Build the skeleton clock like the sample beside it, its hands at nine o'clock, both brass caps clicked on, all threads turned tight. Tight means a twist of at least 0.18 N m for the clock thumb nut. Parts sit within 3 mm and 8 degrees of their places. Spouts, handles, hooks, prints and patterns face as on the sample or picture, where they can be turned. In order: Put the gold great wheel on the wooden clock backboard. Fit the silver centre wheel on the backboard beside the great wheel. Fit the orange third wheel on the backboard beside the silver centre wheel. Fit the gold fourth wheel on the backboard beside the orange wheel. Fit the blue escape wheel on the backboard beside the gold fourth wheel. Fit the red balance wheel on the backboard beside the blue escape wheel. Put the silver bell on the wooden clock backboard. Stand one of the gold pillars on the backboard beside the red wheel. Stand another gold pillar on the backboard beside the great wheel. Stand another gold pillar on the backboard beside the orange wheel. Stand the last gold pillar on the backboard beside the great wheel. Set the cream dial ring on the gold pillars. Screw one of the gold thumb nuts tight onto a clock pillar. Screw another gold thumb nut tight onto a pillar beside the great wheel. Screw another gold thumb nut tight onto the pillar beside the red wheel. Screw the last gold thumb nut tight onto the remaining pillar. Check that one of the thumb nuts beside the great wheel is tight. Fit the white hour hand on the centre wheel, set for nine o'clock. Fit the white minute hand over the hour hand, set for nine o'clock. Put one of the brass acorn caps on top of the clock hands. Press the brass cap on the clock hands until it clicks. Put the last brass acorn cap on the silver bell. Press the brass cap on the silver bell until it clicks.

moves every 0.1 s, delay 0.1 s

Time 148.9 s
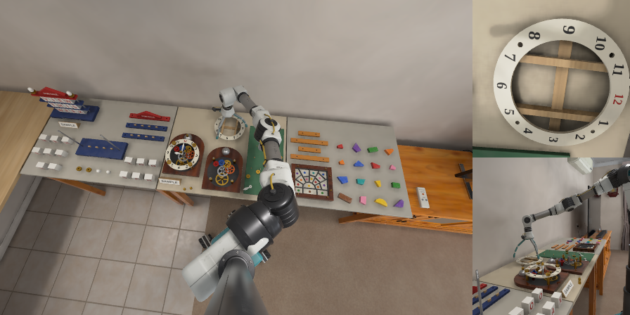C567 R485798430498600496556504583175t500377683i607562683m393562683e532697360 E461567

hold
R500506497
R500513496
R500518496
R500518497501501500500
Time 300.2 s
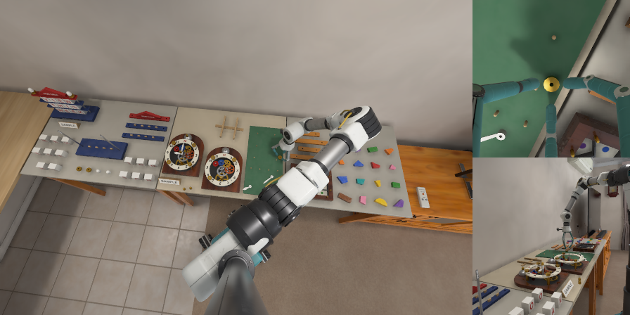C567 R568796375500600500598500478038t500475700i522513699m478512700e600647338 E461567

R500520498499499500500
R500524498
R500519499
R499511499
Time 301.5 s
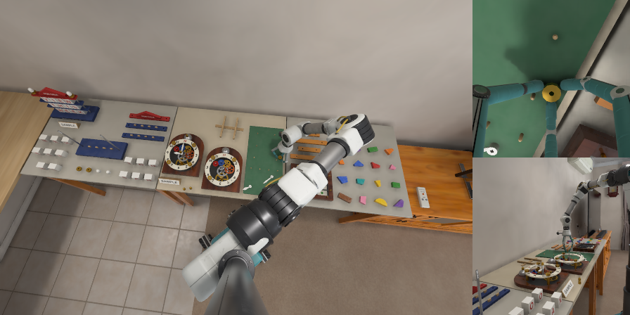C567 R568805375500600499598500479025t500482700i518511700m484509700e600657337 E461567

Rt500506500i495497500m505497500
Rt500503499i497498499m503498499
Rt500506498i491495497m508495497
Rt500506497
Ri492495497
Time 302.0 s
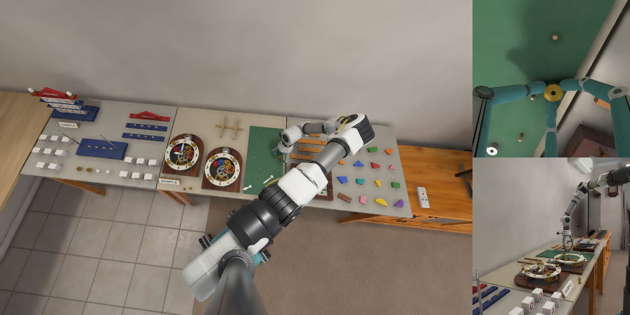C567 R568804375500600499598500479020t500486700i516510700m486508700e600657337 E461567

hold
hold
R498491498500498500500t500507498i490494497m510495496
R496483496500493500500t500511497i486492495m514493495
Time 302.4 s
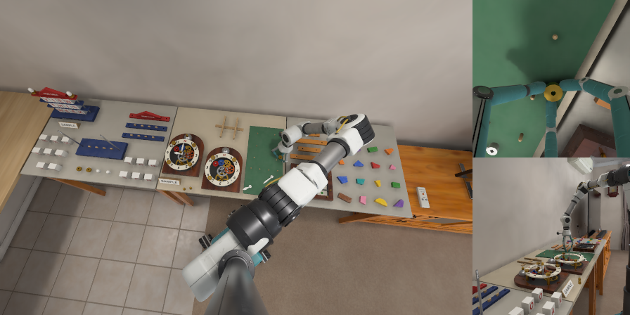C567 R568804375500600499598500479020t500486699i516510700m486508700e600656337 E461567

R485475492501481499500t500511496i485491494m515492494
R472473485500469500500
R460475480500459500500
R455479477500453500500
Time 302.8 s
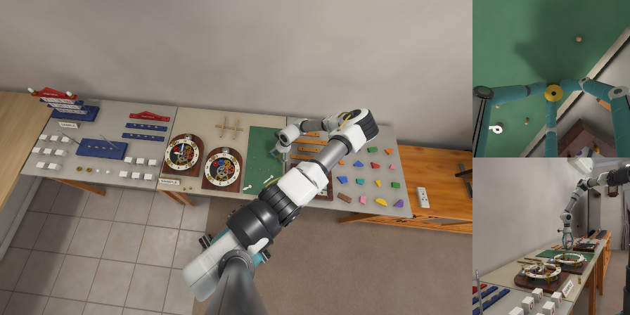C567 R560795371500600500599500512019t500487699i516510700m487508699e600650338 E461567

R454484475500450500500
R454487475500450500500
R455489476499450500500
R456490477499450500500
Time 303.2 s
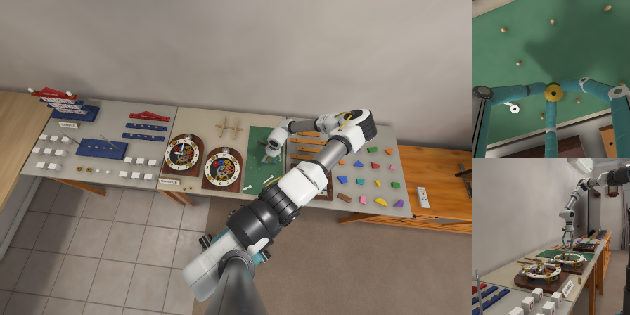C567 R546791364500600500578500562019t500487699i516510700m487508699e600651338 E461567

R457491478499450500500
R457491477500450500500
R457491478500450500500
R457491477500450500500
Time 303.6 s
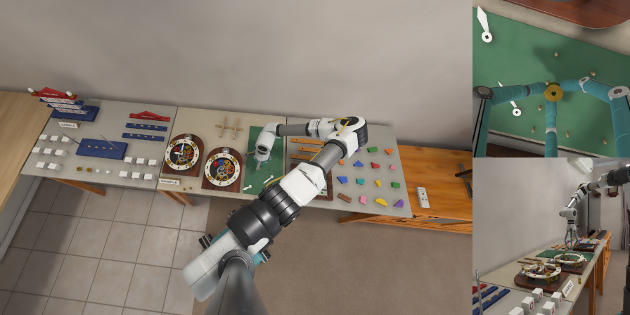C567 R528788355501600500519500598019t500487699i516510700m487508699e599665338 E461567

R457491478500450500500
R457491477500450500500
R455491476500450500500
R454491475500450500500
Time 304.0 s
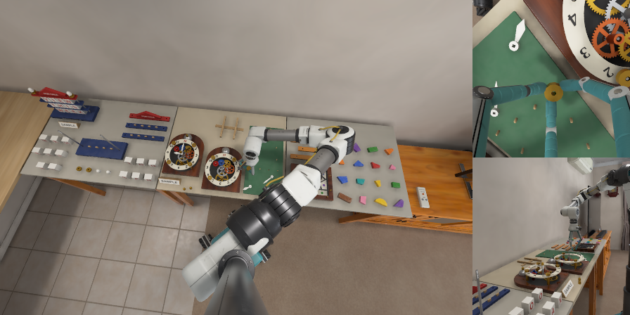C567 R513785348500600500458500591019t500487699i516510700m487508699e595681338 E461567

R452493474500450500500
R451494475500452500500
R458498478500460500500
R467502483500470500500t500509497m515493494
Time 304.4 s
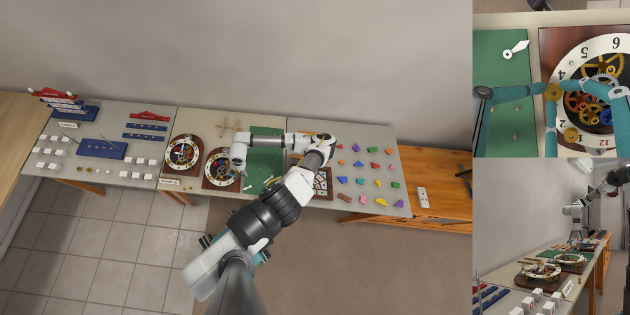C567 R496783339500600500415500552019t500487699i516510700m487508699e584697341 E461567

R481503489500481500500
R490502493500490500500
R496500496501496500500
hold
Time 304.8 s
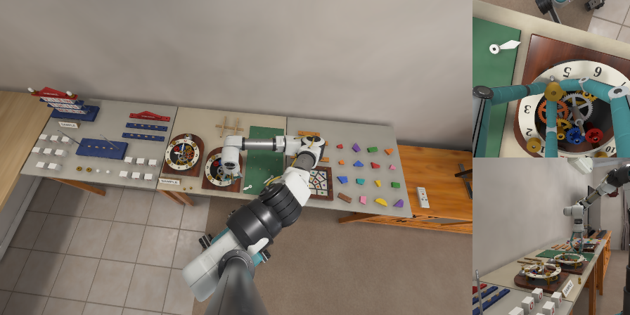C567 R491784337500600500407500536019t500486699i517509700m487508699e579702342 E461567

hold
R500499499
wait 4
R500499499
hold
Ri484492494
hold
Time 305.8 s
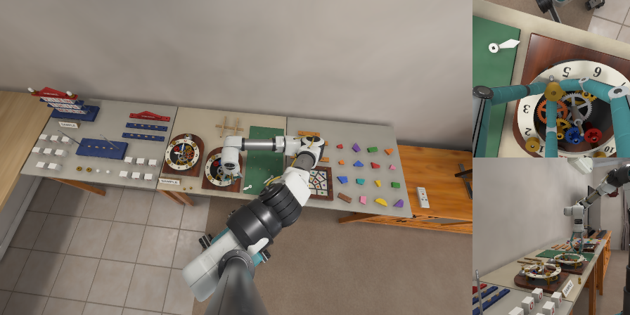C567 R491785337500600501407500536019t500486699i517509700m487508699e579702342 E461567

hold
R502499492
R504500486
R504501487
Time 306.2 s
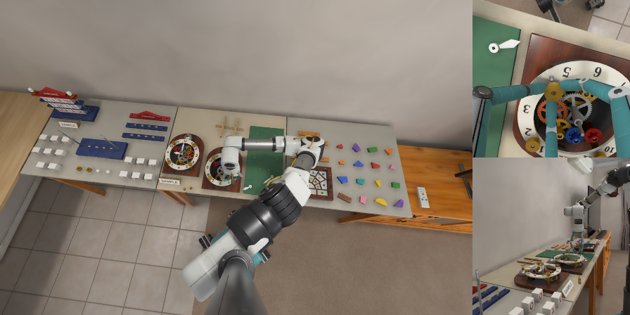C567 R492785336500600501407500536019t500486699i516510700m487508699e579702341 E461567

R502502492
R501503497499505500500
R500504498499511500500
R500503498500517500500
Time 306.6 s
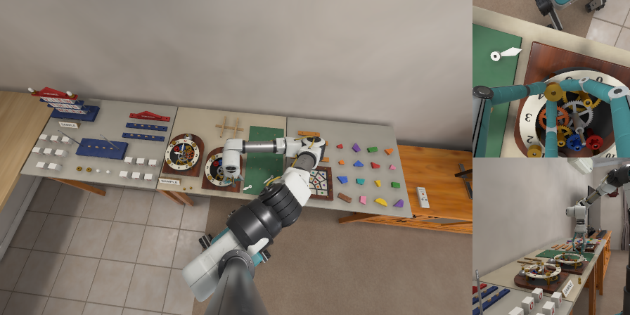C567 R493786333500600500408500539019t500486699i516510700m487508699e580702341 E461567

R500503498500520500500
R500503499500516500500
R500504499500511500500
R500504499
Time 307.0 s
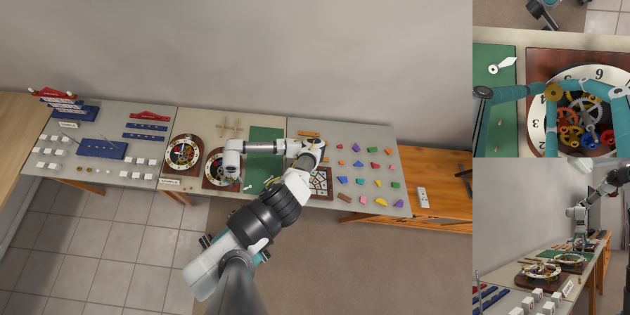C567 R493787333500600500418500557019t500486699i517509699m488508699e580703340 E461567

R500504499
Rt500510498i483494495m513493496
hold
hold
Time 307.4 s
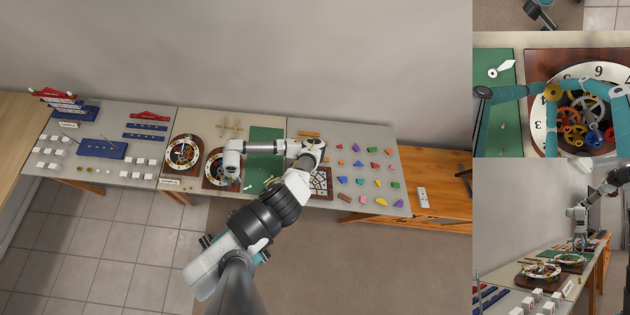C567 R493787334500600500420500560019t500486699i517509699m488507698e580704340 E461567

hold
R500497499500492499500
R500491501500484499500
R499490506500479500500
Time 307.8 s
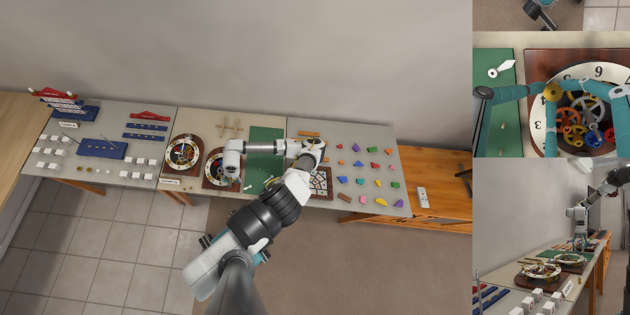C567 R493787334500600500419500558019t500486700i516510699m488507699e580703340 E461567

R498491510500479500500t501509497i484491494m515493494
R498495509500485500500
hold
hold
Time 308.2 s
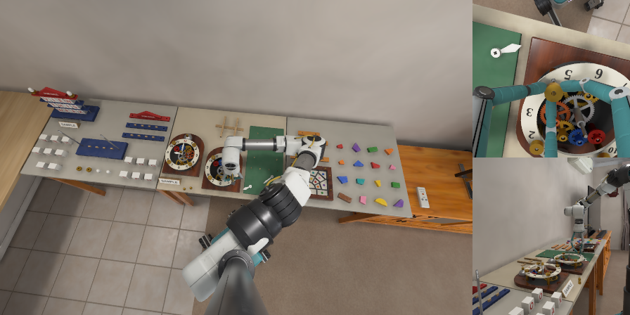C567 R492784336500600500407500537019t500487699i516511699m487507699e580701342 E461567

Ri485490495m515494495
hold
R500499497
R500500492501500500500
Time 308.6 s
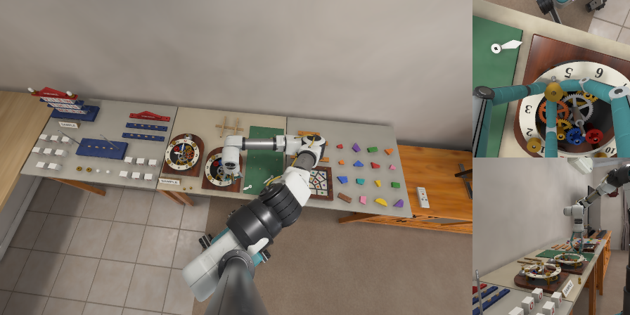C567 R492784337500600500406500535019t500487699i517510699m487508699e580701342 E461567

R501501487
R501502488
R500502493500501500500
R500503497500506500500
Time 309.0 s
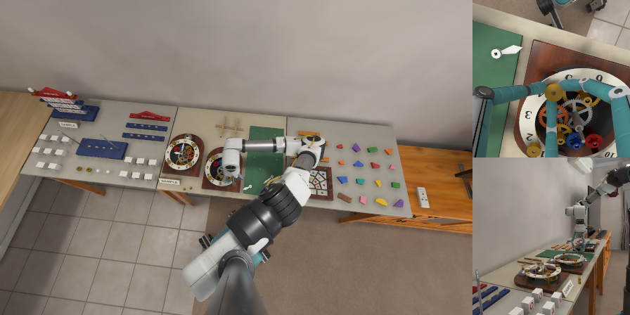C567 R493785334500600501406500535019t500487699i517510699m487508699e580702342 E461567

R500503499500512500500
R500503499500517500500e504505494
R500503498500519500500
R500503498501516500500
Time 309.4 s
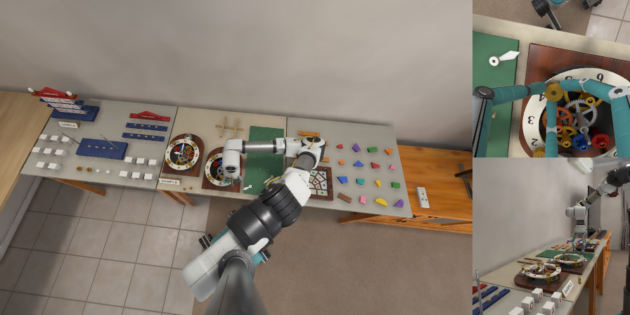C567 R493786333500600500413500549019t500487699i517510699m487508699e580704340 E461567

R499503498501511500500
R499502498
R500502499
hold
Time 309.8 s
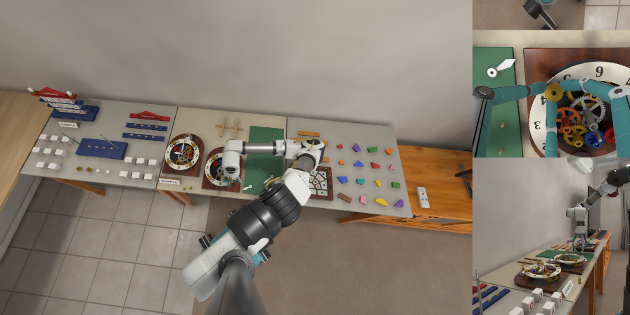C567 R493788333501600501420500560019t500487699i516510699m487508699e580705339 E461567

R500500498
hold
hold
R500499498500512500500t501511496i480489492m518492493
R499499498500525500500t501511496
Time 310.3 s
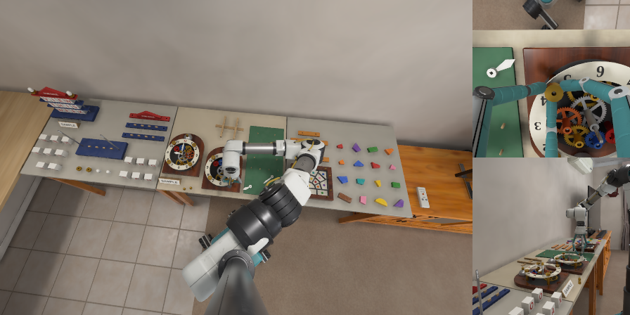C567 R493788333500600501420500560019t500487699i516510699m487508699e580705339 E461567

R499499497500543500500t501511496m519491492
R499498497500556500500t501511496i481490493
R498498496500565500500t501511496e503515484
R498499496500567500500t501511496e503518481
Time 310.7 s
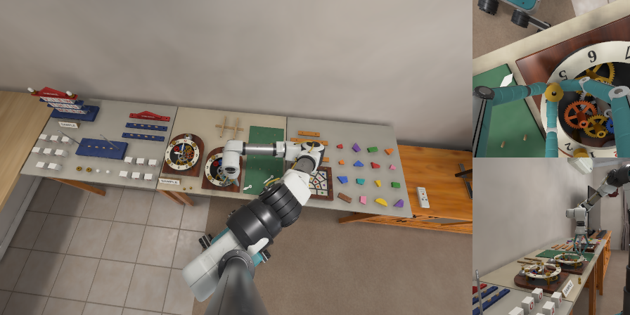C567 R493788333501600500464500593019t500487699i516510699m488508699e580709335 E461567

R498499497500568500500e502520479
R498498497501568500500
R497498498501568500500
R497499498500568500500e499522474
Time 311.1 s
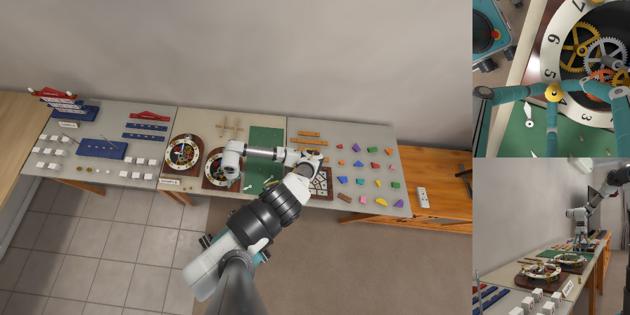C567 R492788332501600500546500589019t500488699i517510699m488509699e580717328 E461567

R497499499500568500500
R498499499500568500500e498517478
R498498499500568499500e500507490
R498498500500568499500e501504494
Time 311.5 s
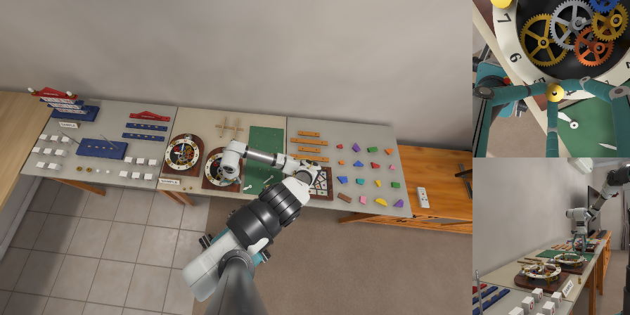C567 R491788332500600499594501535019t500488699i517510699m488509699e579723321 E461567

R498498500500568500500t501510497i478491493m516489493e502502496
R499498500501568500500e503501496
R500498500501568500500e503499497
R500498500500568500500e503498498
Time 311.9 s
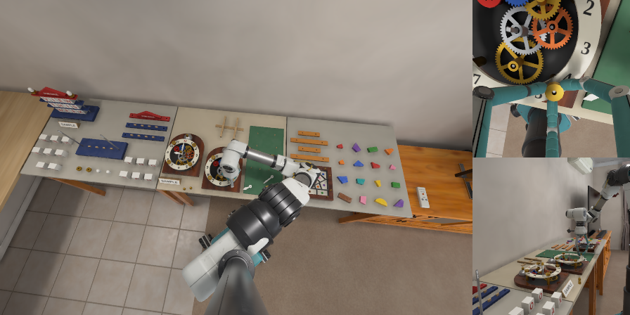C567 R491788333499600499588500453019t500487699i517510699m488508699e578725319 E461567

R500499500500568500500e504498499
R500499500500568500500e504498499
R501498500500568500500t501512496i479492492e504498499
R501498500500569500500e504498498
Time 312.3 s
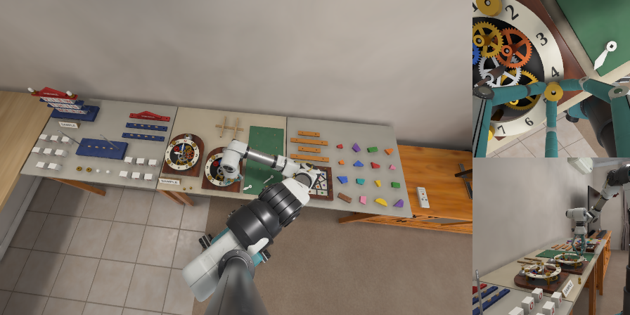C567 R491788334499600500513500401019t500486699i517509699m488507699e579725318 E461567

R501498499500569500500e504499497
R502498499500568500500e504499497
R502498498500568500500e505496501
R502498498500568500500e503502495
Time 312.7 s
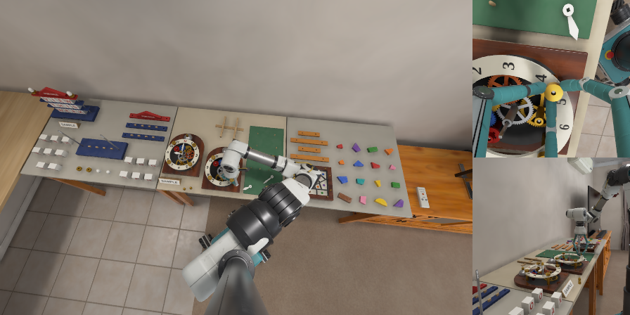C567 R492788334499600501434500425018t500487699i516510699m487507699e579725317 E461567

R501498498500568500500
R501498497500567500500
R501498497501560500500t501511496i481490493m518493493
R500498497501551500500e486525460
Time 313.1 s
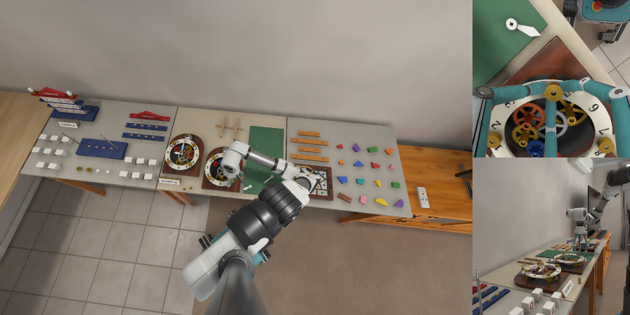C567 R492788334500600501400500499019t500487699i515511699m487507699e577732309 E461567

R500498497501544500500e474533445
R500498497500531500500e474529450
hold
hold
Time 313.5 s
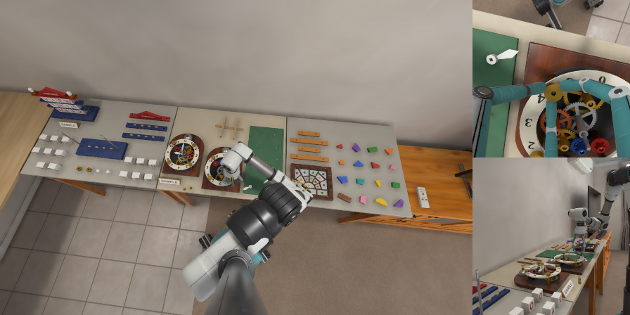C567 R492788334500600501410500544019t500487699i516510699m487508699e570740295 E461567

Rt501511497i480489493
hold
Rt501509497i484491494m516493494
Rt500504499i493496498m507497498
R498498498t500499500i501500500m499500500
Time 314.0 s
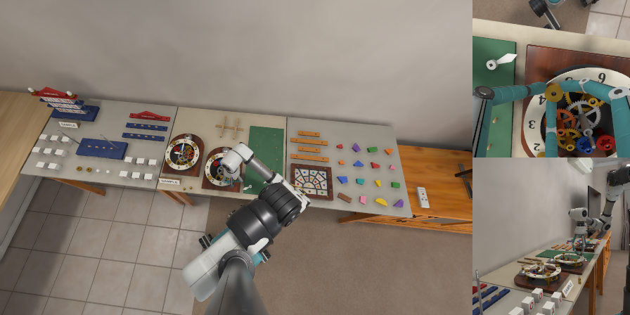C567 R493788334500600501412500548019t500487699i516511699m487508699e568742293 E461567

R497497498500499500500t500499500i501501500m499501500
R497497498500497500500t500498500i502501500m499501500
R497498498500489500500t500498500i502501500m499501500
R498499499500480500500t500496499i504502500m497503499
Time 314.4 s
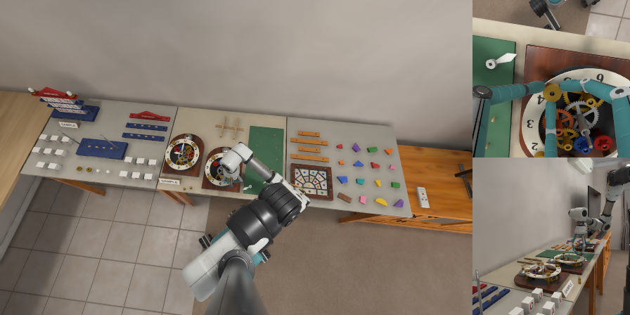C567 R492788334500600501410500544025t500483700i518512699m483509700e568741295 E461567

R499499499500463500500t500494499i503501500m496503499
R500499499500446500500t500494500i501500500
R500499499500435500500t500497500i500499500m499501500
R500499499499431500500
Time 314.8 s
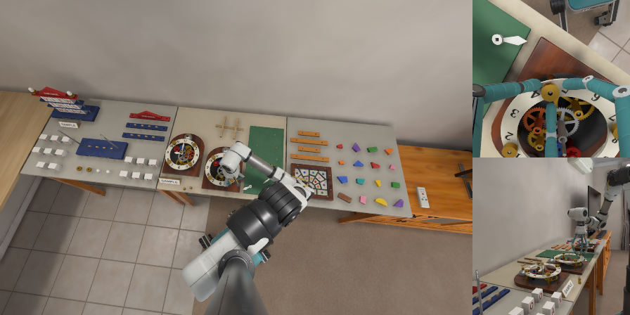C567 R492788334500600501401500486034t500476699i520512699m480512699e575734307 E461567

R500499499499430500500t500501500i500499500e520458552
R500499499499430500500
R501499499499430500500
R500499498499430500500
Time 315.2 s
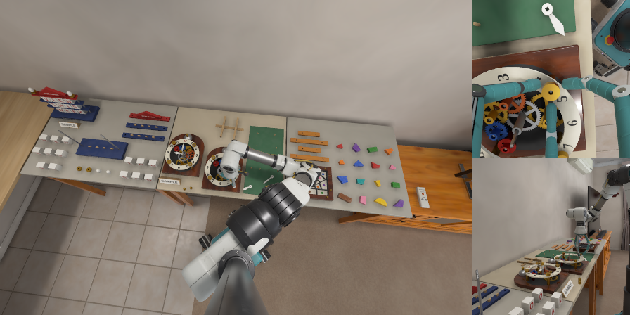C567 R492788333500600500447500415033t500477699i520512699m480512699e580721323 E461567

R500498498500430500500
R500498498500430500500
R500499499500430500500
R500499499500430500500
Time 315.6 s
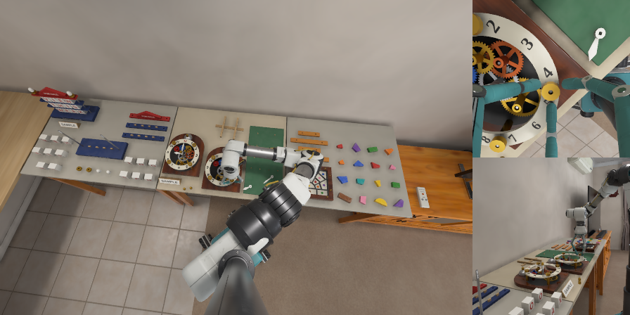C567 R492788333500600500531500405033t500477699i520512699m480512699e580712333 E461567

R500499499500430500500
R500499499500430500500
R499499498499430500500
R499499499499430500500
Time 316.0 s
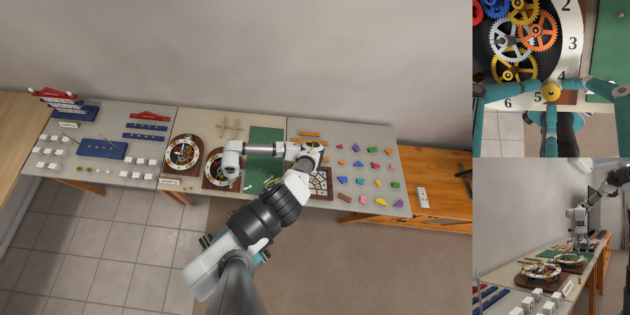C567 R492788333500600500593500463033t500477699i520512699m480512699e580706339 E461567

R500499498500429500500e501488508
R500498499500429500500
R500498498500429500500
R500499499500430500500
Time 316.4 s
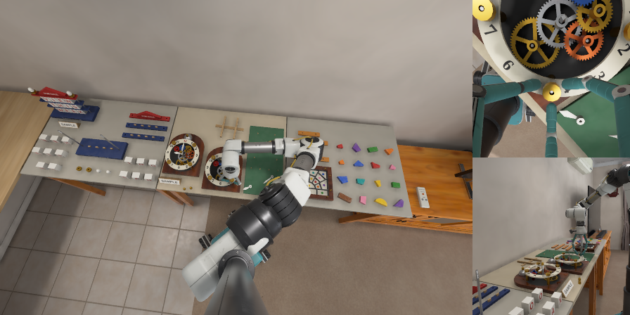C567 R492788333500600500588500548033t500477699i520512699m480512699e579702342 E461567

R499499499500430500500
R500499499500430500500
R500499498500429500500
R500499498499429500500
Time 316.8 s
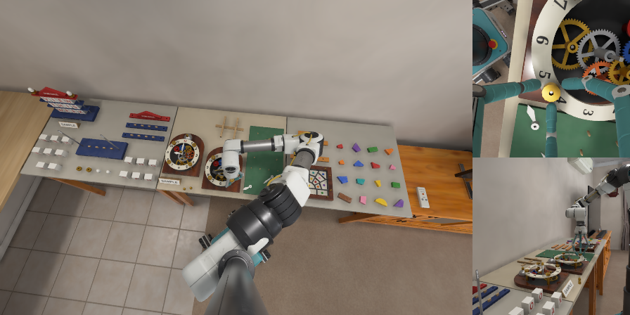C567 R492788333500600501530499595033t500477699i520512699m480512699e578699345 E461567

R500499498500429500500
R499499499500431500500
R500499499500450500500
R500499499500473499500
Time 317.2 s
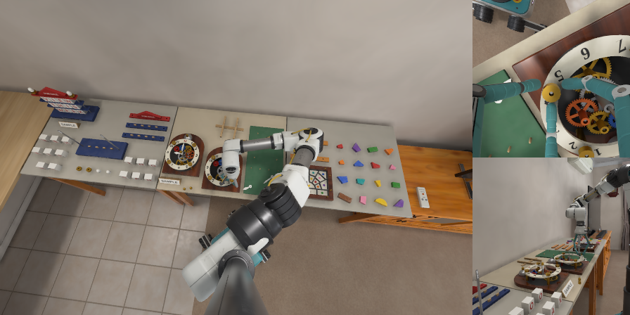C567 R492788333500600500447500585033t500477699i520512699m480512699e577695347 E461567

hold
R499499498500498500500
hold
hold
R500499498500502500500t500501500i499499500m500499500
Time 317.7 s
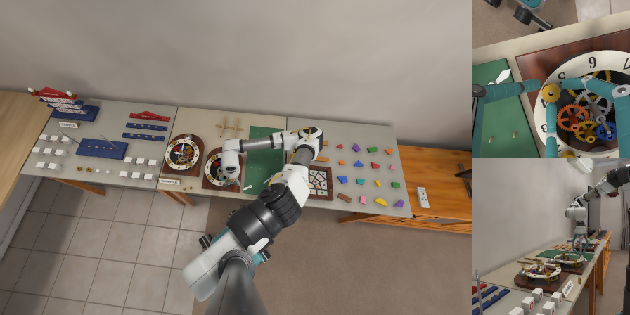C567 R492788333500600500435500576033t500477699i520512699m480512699e576694348 E461567

R500499498500503500500t500504500i496498500m503498500
R500499499500505500500t500504500
R500498499500506500500t500504500i496498500m503498500
R500498499500509500500t500504500i496498500m503498500
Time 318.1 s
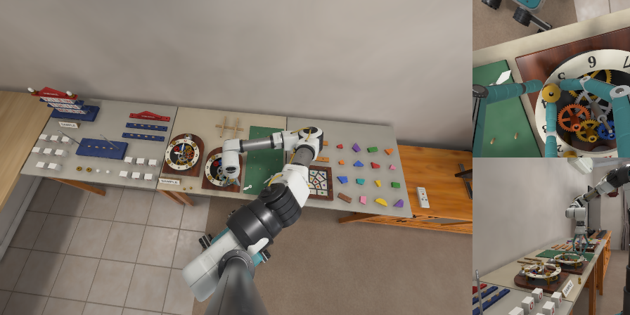C567 R492788333500600500439500579026t500481699i517510699m483510699e577695348 E461567

R500499499500516500500t500504500i496497500m503498500
R500499499500534500500t500504500i499500500m504498500
R500499499500553500500t500503499i495497498m504497499
R500499498500566500500t500508497i488494495m509493496
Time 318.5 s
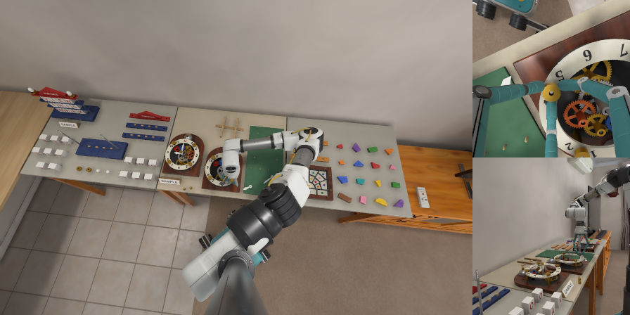C567 R492788333500600500463500593022t500483700i516509700m485510700e577696347 E461567

R499499498501570500500t500509497i486493495m510491496
R499499498501571500500t500509497
R499499498500571500500e506511489
R500499498500571500500i489493496
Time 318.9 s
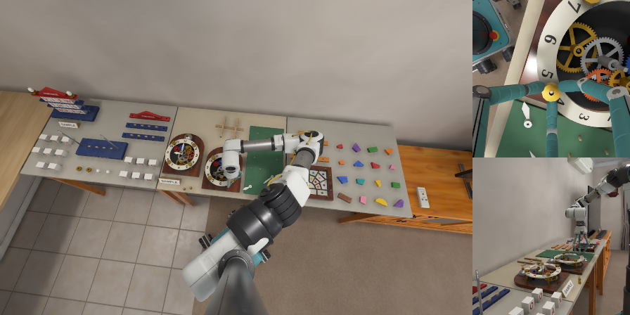C567 R492788333500600500537500593020t500484699i514509699m486509699e578698345 E461567

R500499498500571500500
R500499498500571500500t500510497i487492495m511490495
R500499498500571500500t500511496i485491494m512489494
R500499498500571500500t500513496i483491494m513488494
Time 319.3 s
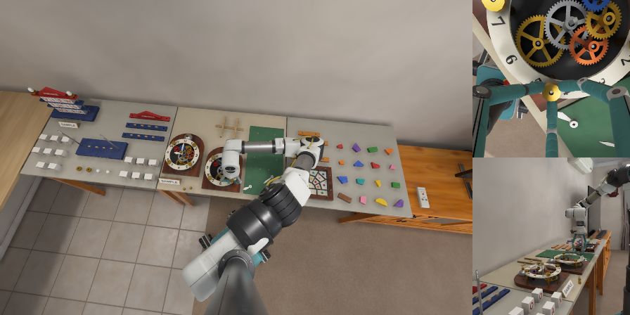C567 R492788333500600500595500530020t500484699i514508699m486509699e579703341 E461567

R499499498501571500500
R499499498501571499500t500511497i486492495m510490496
R499499498500571500500t500509497i488493495m508491496
R499499499500571500500t500511496i486492494m510490495e504518480
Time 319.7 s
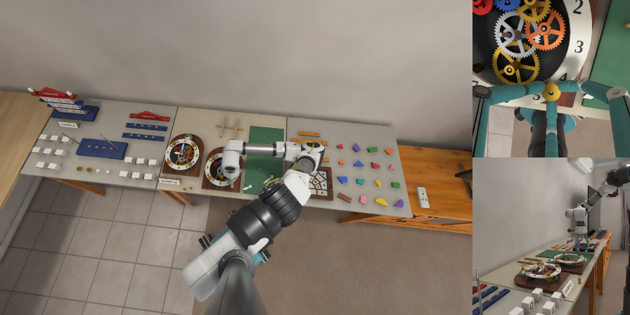C567 R492788333500600500577500437020t500484699i514508699m486509699e580710335 E461567

R499499499500571500500t500513496i484491494m512489495
R499499499500571500500t500514495m513489494
R499498498501571500500
R499499498501571499500t500513496
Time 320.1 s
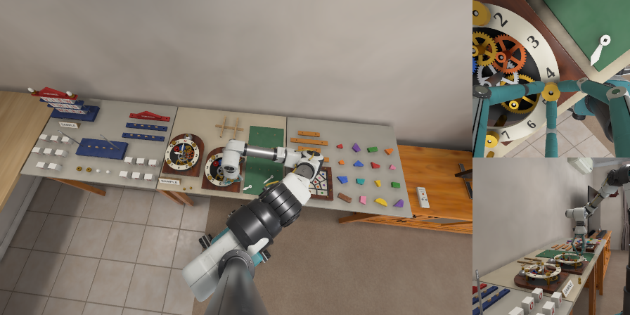C567 R492788333500600500500500400019t500484699i514508699m486508699e580718327 E461567

R499499498500571499500i484490494m513488494
R500499499500572500500e498519476
R500499499500572500500
R500499499501571500500t500511496i488492495m510490495
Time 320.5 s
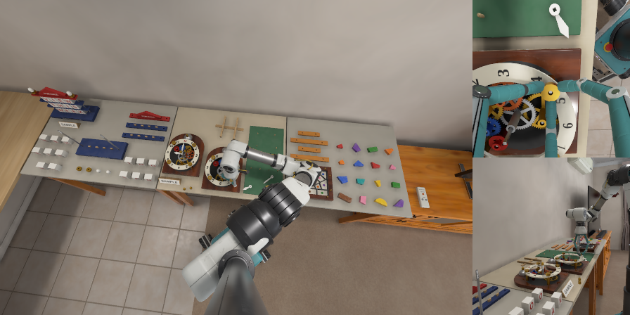C567 R492788333500600500422500437019t500484699i513508699m486508699e579726317 E461567

R500499499500569500500t500509497i490494496m507491496
R500498499500562500500
R500498499500553499500t500510497
R499499499501546499500i491493496m509492496e476528453
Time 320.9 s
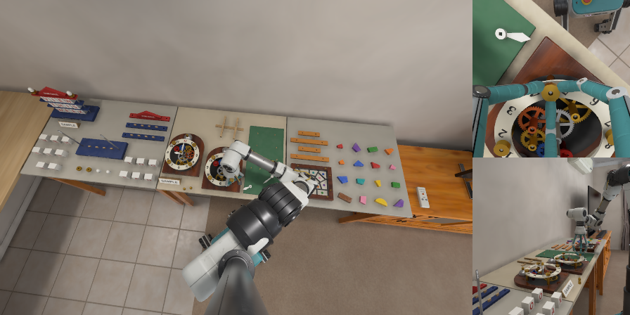C567 R492788333499600499401499514020t500483699i513508699m485508699e574735305 E461567

R500499499501532499500e476525455
R501499498501517500500
Rt500511497i489492496m511491496
Rt500510497i490492496m510491496
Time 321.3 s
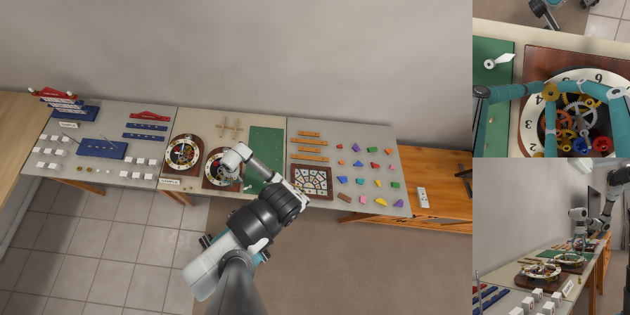C567 R492788334500600500412500548020t500484699i513508699m485508698e568742293 E461567

Rt500511497i488490496m512490496
Rt500510497i489491496m510491496
R500498498500497500500t500504499i495496499m504496499
R500499498500494500500t500499500i500500499m499500500
